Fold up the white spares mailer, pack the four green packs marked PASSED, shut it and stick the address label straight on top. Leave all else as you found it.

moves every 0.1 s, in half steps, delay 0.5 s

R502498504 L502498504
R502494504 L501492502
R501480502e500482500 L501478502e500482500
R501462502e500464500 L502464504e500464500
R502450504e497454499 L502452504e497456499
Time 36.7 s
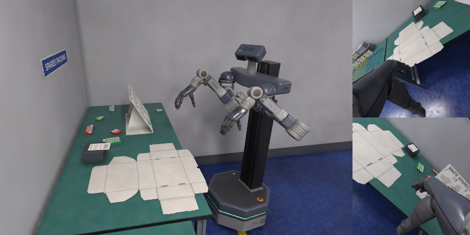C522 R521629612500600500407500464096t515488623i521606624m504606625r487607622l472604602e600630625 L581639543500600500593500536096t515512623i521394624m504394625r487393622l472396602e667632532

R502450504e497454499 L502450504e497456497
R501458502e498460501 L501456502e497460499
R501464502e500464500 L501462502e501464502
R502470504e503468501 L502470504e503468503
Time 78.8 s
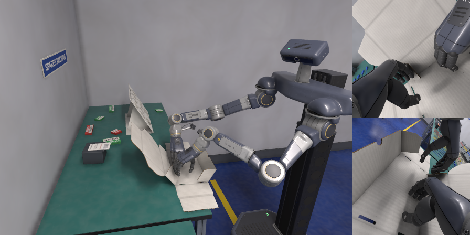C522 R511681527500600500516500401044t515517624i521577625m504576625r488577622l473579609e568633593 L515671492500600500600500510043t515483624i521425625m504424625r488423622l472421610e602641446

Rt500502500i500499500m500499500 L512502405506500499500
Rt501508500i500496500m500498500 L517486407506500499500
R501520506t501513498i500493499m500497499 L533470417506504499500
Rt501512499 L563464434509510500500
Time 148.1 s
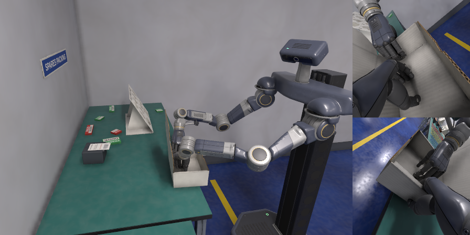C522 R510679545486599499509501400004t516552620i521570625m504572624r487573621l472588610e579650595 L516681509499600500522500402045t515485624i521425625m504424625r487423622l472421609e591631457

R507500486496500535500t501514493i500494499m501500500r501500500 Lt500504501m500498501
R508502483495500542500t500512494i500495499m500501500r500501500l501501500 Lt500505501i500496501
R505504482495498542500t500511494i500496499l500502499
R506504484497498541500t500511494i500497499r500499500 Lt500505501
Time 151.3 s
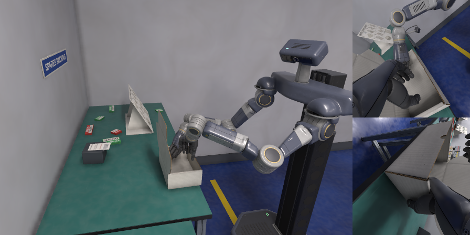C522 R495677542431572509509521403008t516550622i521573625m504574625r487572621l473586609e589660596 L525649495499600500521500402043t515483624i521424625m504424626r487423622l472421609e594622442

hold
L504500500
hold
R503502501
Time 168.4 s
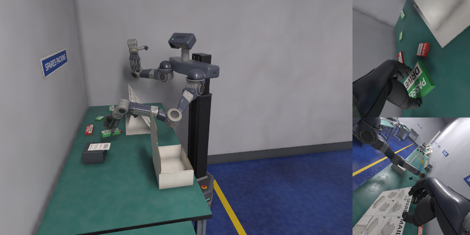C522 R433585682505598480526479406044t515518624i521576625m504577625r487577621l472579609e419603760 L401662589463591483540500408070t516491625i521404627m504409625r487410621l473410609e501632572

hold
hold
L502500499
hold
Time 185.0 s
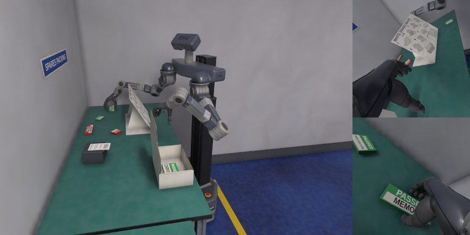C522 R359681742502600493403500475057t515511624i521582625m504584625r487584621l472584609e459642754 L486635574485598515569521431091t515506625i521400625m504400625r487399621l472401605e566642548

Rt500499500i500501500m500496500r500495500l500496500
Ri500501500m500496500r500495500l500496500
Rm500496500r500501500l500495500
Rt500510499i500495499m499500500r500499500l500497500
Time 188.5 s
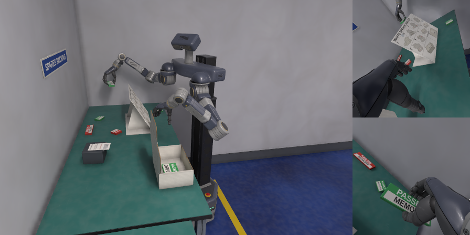C522 R368616725501600492410497456039t515518624i521573625m504573625r488573621l472570609e449612761 L486635574485598515569521431091t515506625i521400625m504400625r487399621l472401605e566642548

R574466405495460504500e478496481
R582488404495456504500e479512483
R587498406494452505500e476522480
R593498410494450505500e471524474
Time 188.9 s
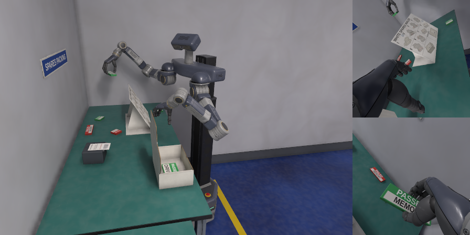C522 R374593711500599490419494442039t515518624i521573625m504573625r488573621l472570609e443598757 L486636574485598515569521431091t515506625i521400625m504400625r487399621l472401605e566642548

R598500416494446505500e484508485
R603500423494444505500e488504488
R607500432494442505500e479508477
R611500439492440506500
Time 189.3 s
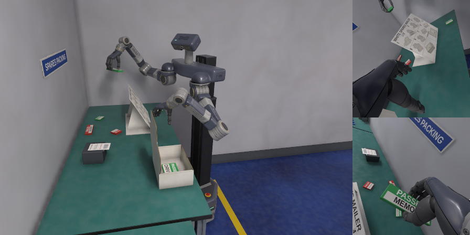C522 R388584693500599488436490423039t515518624i521573625m504573625r488573621l472570609e438596753 L486636574485598515569521431091t515506625i521400625m504400625r487399621l472401605e566642548

R610500446492440506500
R600498455494444505500
R563500474496466502500
R523500492498488501500
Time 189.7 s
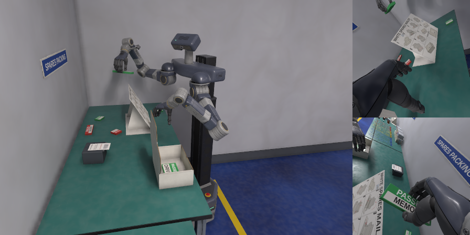C522 R411584672501599484476484404039t515518624i521573625m504573625r488573621l472570609e434598749 L486636574485598515569521431091t515506625i521400625m504400625r487399621l472401605e566642548

Re502500504
hold
hold
hold
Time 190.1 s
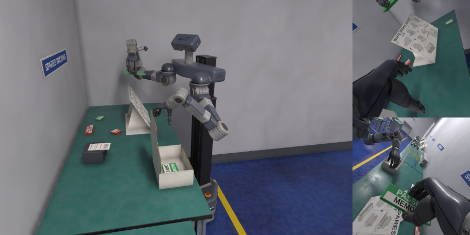C522 R434584660504598481520480404039t515518624i521573625m504573625r488573621l472570609e427601739 L486635573485598515569521431091t515506625i521400625m504400625r487399621l472401605e566642548

hold
B500502500
B499508501
B497516501
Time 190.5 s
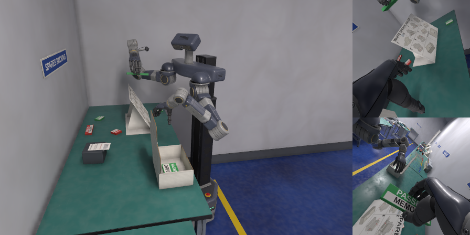C522 R437584659505598480525480405039t515518624i521573625m504573625r488573621l472570609e426600739 L486635574485598515569521431091t515506625i521400625m504400625r487399621l472401605e566642548

R506498495500500500500 B496524501
R510496493 B495532502
B493540503
B492546503
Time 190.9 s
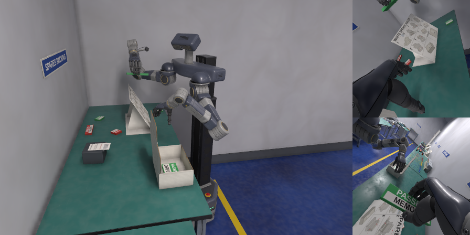C522 R437584659505598480525479405039t515518624i521573625m504573625r488573621l472570609e426601738 L486635573485598515569521431091t515506625i521400625m504400625r487399621l472401605e566642548

B491552502
B490557503
Rt501523494m500493498r500497500 B490562503
B489565504
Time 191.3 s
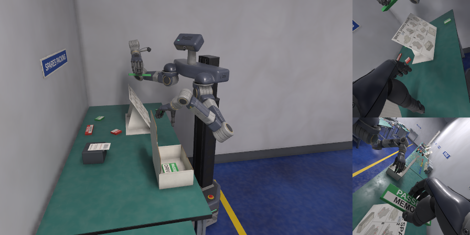C522 R443584651506598480526479406039t514518624i521573625m504573625r488573621l472570609e432601730 L493635566485598514570521431091t515506625i521400625m504400625r487399621l472401605e573642541

B489567504
B489568504
B489569504
B488568504
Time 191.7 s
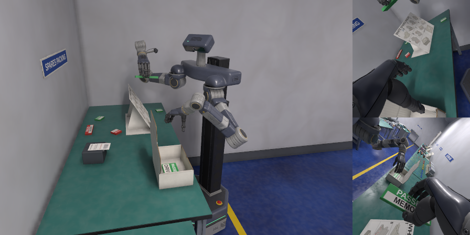C522 R458584632506598480526479406039t514518624i521573625m504573625r488573621l472570609e446601712 L508635548485598514570521432091t515506625i521400625m504400625r487399621l472401605e589642523

B488566504
B489564503
B490560503
B491555503
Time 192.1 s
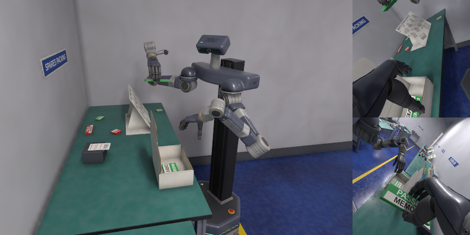C522 R478584608506598480528479406039t515518624i521573625m504573625r487573622l472570609e465601688 L529635524485598514571521433091t515506625i521400625m504400625r487399621l472401605e609642501

B492549503
B493543503
B494536502
B495529501
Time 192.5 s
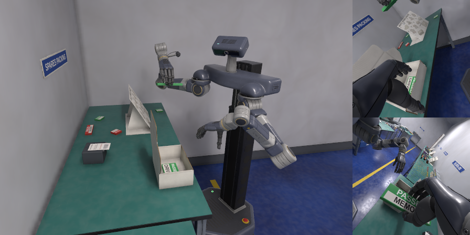C522 R498584585506598480529479406039t515518624i521573625m504573625r487573622l472570609e483601664 L550635501484598514572521433091t515506625i521400625m504400625r487399621l472401605e630642479

B496521501
B498513501
hold
hold
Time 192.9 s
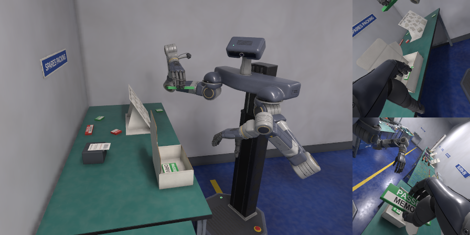C522 R513584567506598480530479407039t515518624i521573625m504573625r487573622l472570609e498601647 L566636484484598514572521434091t515506625i521400625m504400625r487399621l472401605e646642463

hold
hold
hold
Rt501523495r500496499
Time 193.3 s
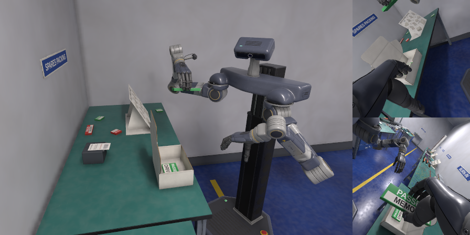C522 R520584559506598480530479407039t515518624i521573625m504573625r487573622l472570609e504601639 L573636477484598514572521434091t515506625i521400625m504400625r487399621l472401605e653642456

hold
hold
R499506498500504500500
R492536473503526497500
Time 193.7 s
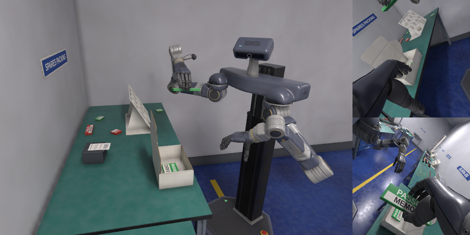C522 R519584560507598480530479407039t515518624i521573625m504573625r487573622l472570609e504601639 L572635477485598514572521434091t515506625i521400625m504400625r487399621l472401605e653642456

R482568446504550494500
R478584436506560493500e512506521
R477588434506562493500e508490514
R477586434506564495500e498478501
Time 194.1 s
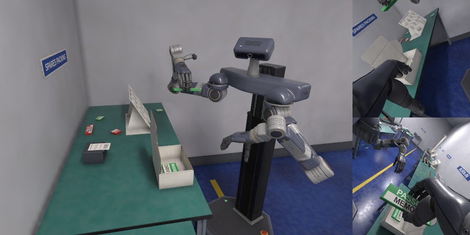C522 R519584559506598480530479407039t515518624i521573625m504573625r487573622l472570609e504601639 L572635477484598514572521434091t515506625i521400625m504400625r487399621l472401605e653642456

R479586433505564496500e490462483
R479588433504562494500e482454464
R479586433504562494500
R476584432505564496500
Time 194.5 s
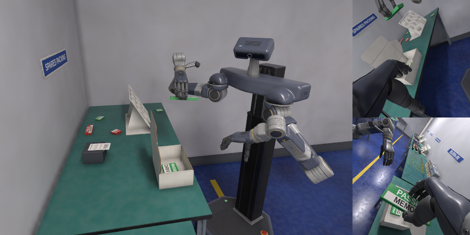C522 R516594551505598481505481402039t515518624i521573625m504573625r487573622l472569609e506603642 L572635477484598514572521434091t515506625i521400625m504400625r487399621l472401605e653642455

R476586432506564495500
R476586432506564495500
R477586434505562496500
R478590437505560496500e487524368
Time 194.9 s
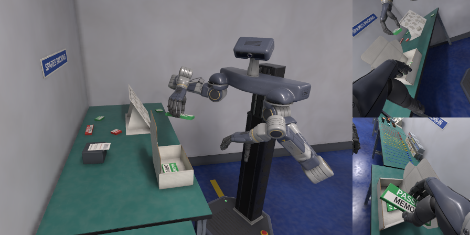C522 R510616535502599486454488412039t515518624i521573625m504573625r487573622l472569609e504595638 L572636477484598514572521434091t515506625i521400625m504400625r487399621l472401605e653642456

R480596445505554496500e497536381
R486598465504534498500e501544420
R493598485502516499500e502546460
R497592499
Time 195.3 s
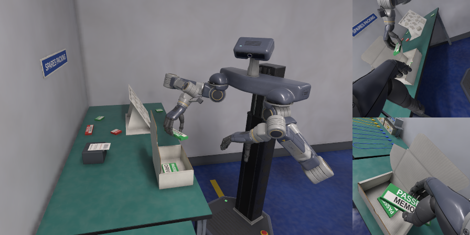C522 R504635520501599490418496443039t515518624i521573625m504573625r487573622l472569609e496589614 L572635477484598514572521434091t515506625i521400625m504400625r487399621l472401605e653642455

R501582502
R503562503
R501540502e503520492
R499518503
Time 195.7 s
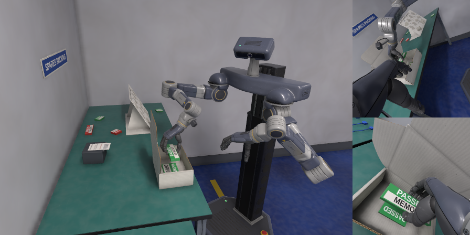C522 R500656508502600493403500475039t515518624i521573625m504573625r487573622l472569609e495596591 L572636476484598514572521434091t515506625i521400625m504400625r487399621l472401605e653642456

hold
hold
hold
hold
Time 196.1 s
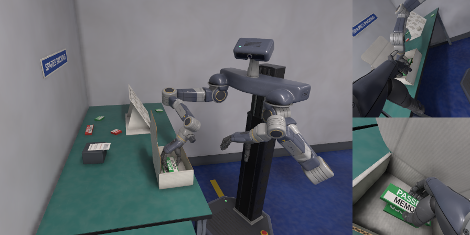C522 R500674508502600493403501478039t515518624i521573625m504573625r487573622l472569609e495606588 L572635477484598514572521434091t515506625i521400625m504400625r487399621l472401605e653643455

hold
hold
R500498504
hold
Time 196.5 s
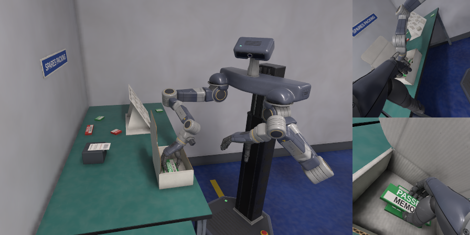C522 R500676508502600493402500478039t515518624i521573625m504573625r487573622l472569609e495607588 L572636477484598514572521434091t515506625i521400625m504400625r487399621l472401605e653642456

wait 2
Rt500512498i500494499m500497499r500498500
Rt499500500i500499500m500499500r500499500
Rt500499500i500502500m500502500r500502500l500502500
Rt500498500i500503500m500503500r500503500l500503500
Rt500497500i500504500m500504500r500505500l500505500
Rt500493500i500508500m500508500r500509500l500512500
Rt500493500i500509500m500509500r500510500l501513500
hold
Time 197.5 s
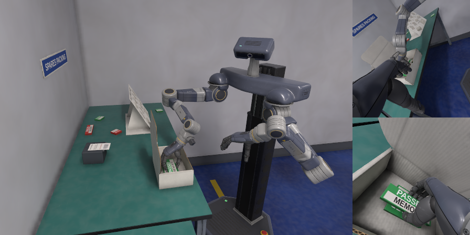C522 R500676508502600493402500478041t515517624i521573625m504573625r487573622l472569609e495607588 L572636477484598514572521434091t515506625i521400625m504400625r487399621l472401605e653642456

hold
Rl500503500
Rt501500500
hold
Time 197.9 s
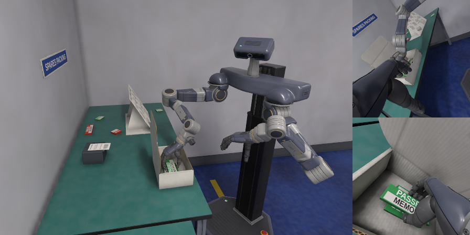C522 R500676508502600493402500478049t514513624i521578625m504578625r487578622l472576610e495607588 L572636477484598514572521434091t515506625i521400625m504400625r487399621l472401605e653642456

hold
R501476502
R501452502
R506430504e497464503
R513418505e501456502
R518412505e503450501
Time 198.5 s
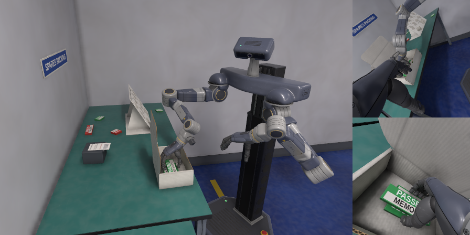C522 R500676508502600493402500478061t515508624i521585625m504585625r487586622l473588609e495607588 L572636477484598514572521434091t515506625i521400625m504400625r487399621l472401605e653642456

R520410511500496500500
R521408532497474503500
R523412556494450507500e499460606
R522414569494440507500e507468633
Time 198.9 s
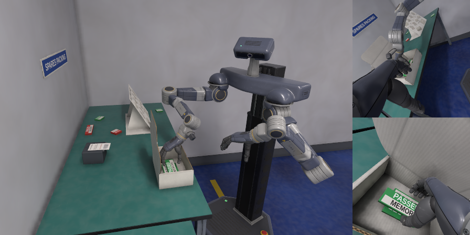C522 R500667508502600493402500478061t515508624i521585625m504585625r487586622l473588609e495602589 L572635477484598514572521434091t515506625i521400625m504400625r487399621l472401605e653642456

R521414572494438505500e519490640
R522414569494438505500e527520633
R521412567494438507500e533536617
R521412567494438507500e537542602
